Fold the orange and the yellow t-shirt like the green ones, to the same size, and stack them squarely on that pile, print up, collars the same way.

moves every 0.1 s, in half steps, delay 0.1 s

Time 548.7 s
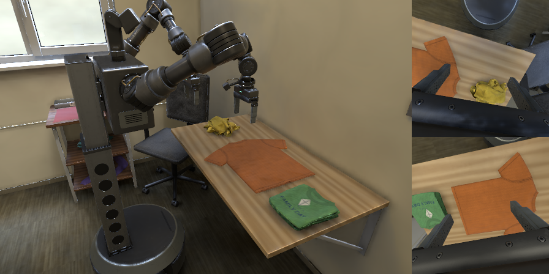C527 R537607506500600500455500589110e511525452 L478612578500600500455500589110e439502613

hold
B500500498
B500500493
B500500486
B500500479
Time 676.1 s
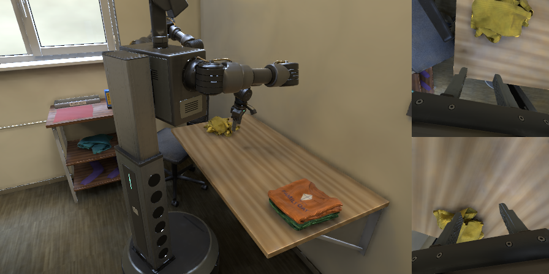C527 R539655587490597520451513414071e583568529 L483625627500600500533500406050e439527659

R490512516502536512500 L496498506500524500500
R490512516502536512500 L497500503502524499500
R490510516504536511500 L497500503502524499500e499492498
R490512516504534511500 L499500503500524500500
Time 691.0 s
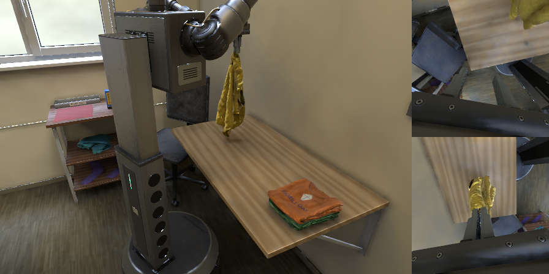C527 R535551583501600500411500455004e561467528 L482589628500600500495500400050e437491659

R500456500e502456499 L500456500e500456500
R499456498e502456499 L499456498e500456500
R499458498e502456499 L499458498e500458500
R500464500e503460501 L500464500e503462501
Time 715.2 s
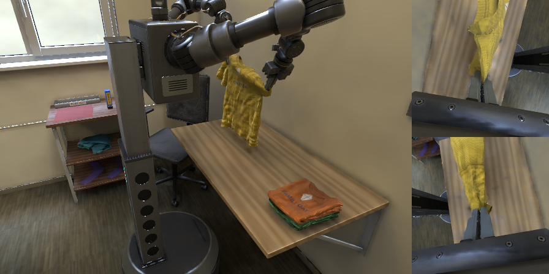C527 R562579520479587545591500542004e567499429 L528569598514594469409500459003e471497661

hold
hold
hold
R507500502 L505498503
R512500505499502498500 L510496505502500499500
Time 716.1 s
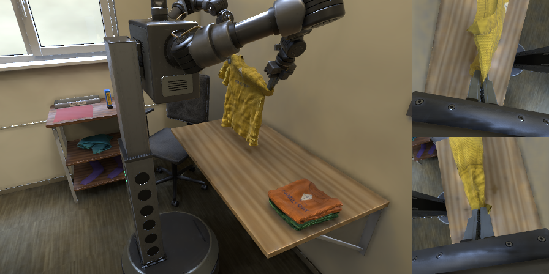C527 R566579522481587546592499540004e568499430 L531568599515594470409501459003e473496660

R539502517501502496500 L536494514503498495500
R543502517500504494500 L541494516504498494500
R550502519501504491500 L545494517504498494500
R555502522501504491500 L548494518504498492500
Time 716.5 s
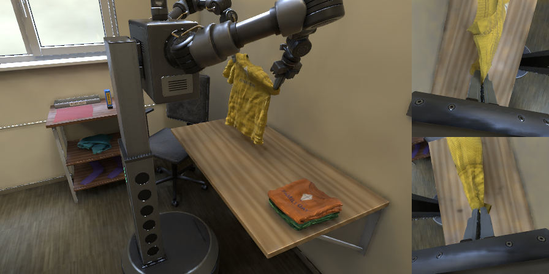C527 R574579525485587547592495538004e569500434 L538567601519594472410505457003e475496658

R558504523502504493500e509498529 L550494519504498492500
R556504524502504493500 L551496521506496492500
R556504524501506491500 L551496521506496492500
R555504522501506491500 L551498521506498492500
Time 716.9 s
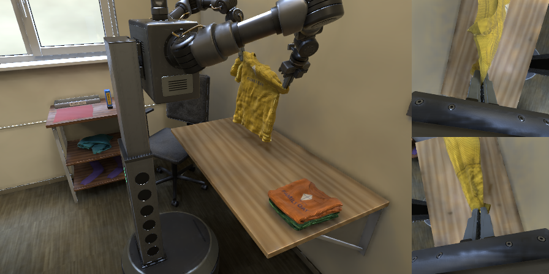C527 R586580531491587548593490536004e571500441 L549566606524594476411511456003e480495655

R555504522501504491500 L553498521506498492500
R554504523501504491500 L553500521504498492500
R557506526501504491500 L555500522504496492500e521496481
R559508525501504491500 L557502526506496492500
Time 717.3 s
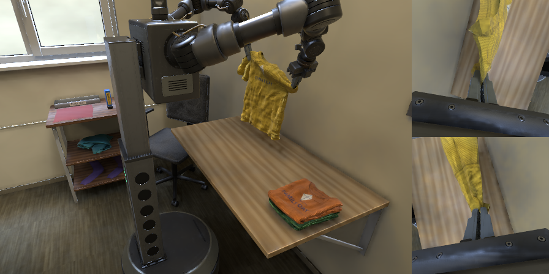C527 R598581535498587549593484533004e574502447 L560566610529594479412517455003e485496652

R561510527501506491500 L559504527506498492500
R563512526503506491500 L561506527506498492500
R561516527503504491500 L561510527506496492500
R559516525501504491500 L559512525506496492500
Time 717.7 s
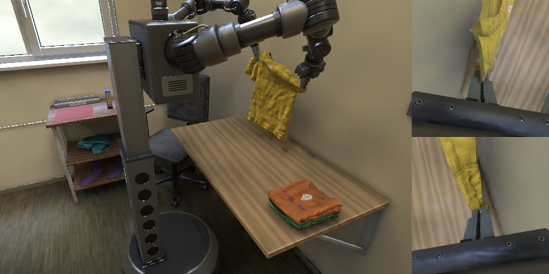C527 R609583540503586550593479530004e575504453 L571567615533593483414522454003e490496648

R551518521501504491500 L550512524506498492500
R540518519500504494500e505512530 L540512521504498492500
R527520512500504494500e504508524 L528514514504498494500
R517520507e503510516 L517516507
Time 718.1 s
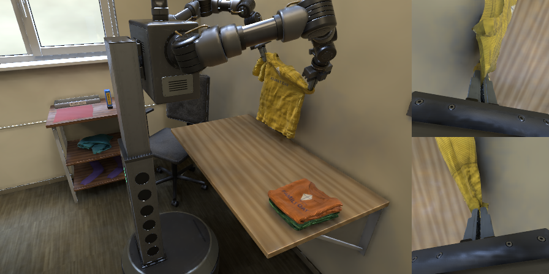C527 R620587546509585551593474527004e577508461 L582570620538592487416528453003e496499644

R504526501499500496500 L505522503504500499500
R497532497497500497500 L497528499
R489536493 L488536495503500501500
R483540493497500499500 L483540493503500501500
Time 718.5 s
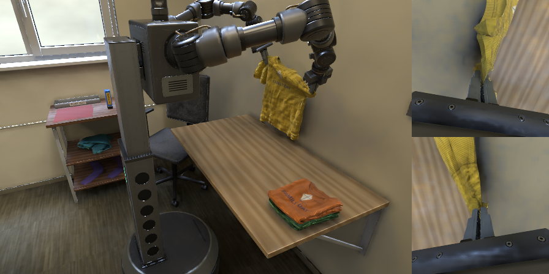C527 R621593546511586550592472527004e578511462 L583575621538592489416530454003e497502645

R480542492497500499500e506526492 L479544492503500501500
R478542490497500499500e506532487 L478542490
R475542487497500499500e505530484 L474542490503500501500
R468540485496500499500e503522482 L468540485504500501500
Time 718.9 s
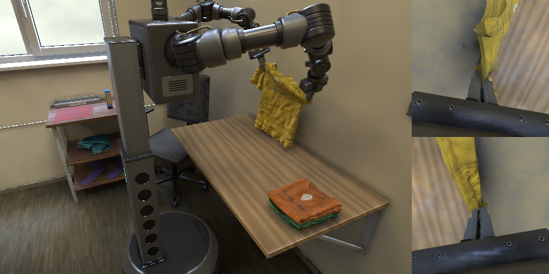C527 R617602544512587549592472527004e579517460 L579584619538592491416529454003e496507647

R460540481e502520480 L461538483
R456538481497500497500e501516477 L454538481503500501500
R453538479497500497500e500512481 L451540480503500501500
R451540480 L451540480503500501500
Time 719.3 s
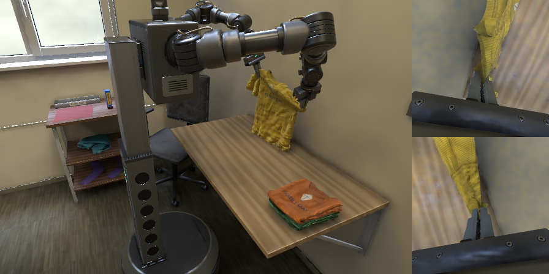C527 R610609541513587547592472528004e579520457 L572591616537593493416530455003e495509649

R453544479 L454542481503500501500
R455546479497502499500e501534479 L456544481
R455548479e501544477 L455546479
R453548479497500499500e500540479 L455546479502500499500
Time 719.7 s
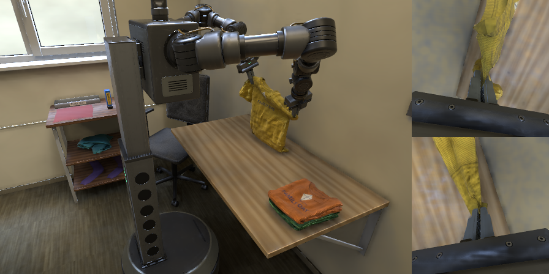C527 R600618537514588546592471528004e579524453 L563600612536593494416530455003e494513652

R451550478 L453548479
R451548478499500498500 L453548479502500499500
R453550477 L452550482502500499500
R453550479499502498500 L451550480e506526500
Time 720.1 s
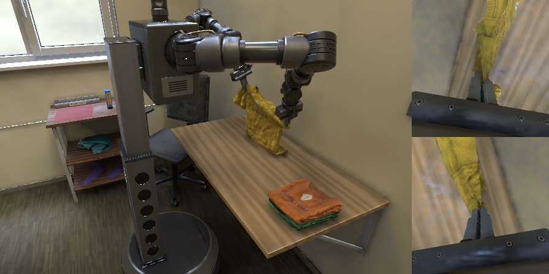C527 R590629532515588545591470528004e579534448 L552611607537593496416531455003e493520654

R453550479 L453548479501500497500
R453550479499500496500 L453550479503500497500
R455550479 L453550479
R456548481e488560476 L453548479502500499500
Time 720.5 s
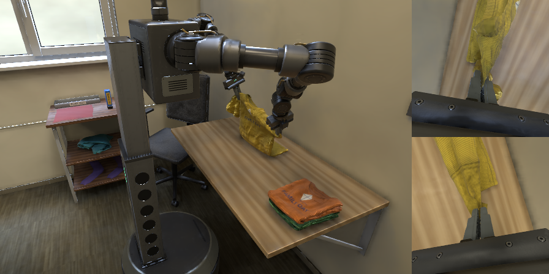C527 R581638528516588544591469528004e579540447 L544620603538593497416532456003e494525654

R458548480499502498500 L453548479502500499500
R458546480501502496500 L453548479503500497500
R460546481500502494500 L451548480503498497500
R458548482 L450550481503498497500
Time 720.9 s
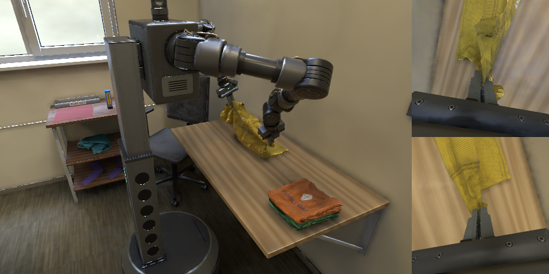C527 R573648524518588544591468527004e576551443 L535630599539592499417534456003e496534653

R458548482501502496500 L451548480503500497500
R460548481500502494500 L453548479504500494500
R460546481500502494500 L453548477504500494500
R463542483502502493500 L451548478504498494500
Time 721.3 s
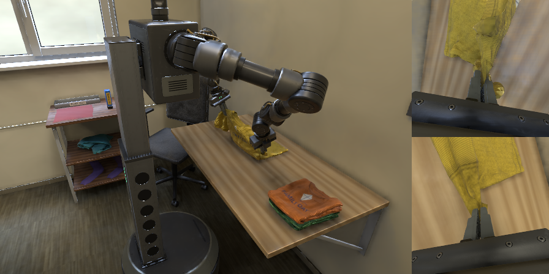C527 R564658520522587544590464526004e573561441 L525640595541591501418537456003e498545650

R463540483502502493500 L451548480504498494500e498578480
R463538484500502494500 L451548480
R469532487500502494500 L451546480504500494500e490578476
R469528489502502493500 L451548480504500494500e484582471
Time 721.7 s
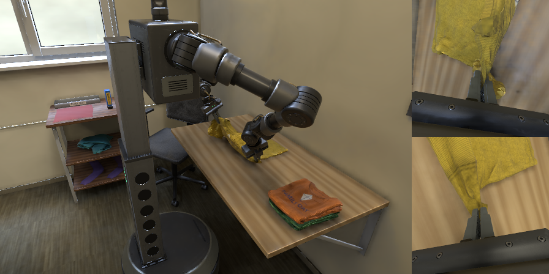C527 R557666517526586544588460525004e569570438 L515650590544590504420541457003e498559645

R473522488502502493500 L451550478504498494500e486588463
R472520486500502494500 L451550480505498496500e478594457
R477516488500502494500 L453546477506500494500e441622467
R478514490500502494500 L456544481506500494500e395630486
